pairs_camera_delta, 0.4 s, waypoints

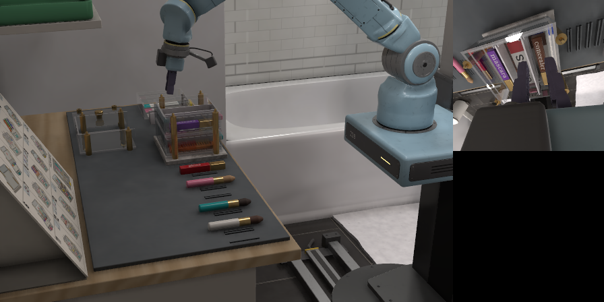R -141 -156 1645, -17 92 35, -20 -38 91, 20. Base. Camera 665, -1 -92 -39

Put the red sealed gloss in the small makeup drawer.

position x=+4 y=-3 z=-29 rotation rx=+0.0 ry=+25.5 rz=+11.5 | base forward=+0 left=+0 turn_left=+0.0
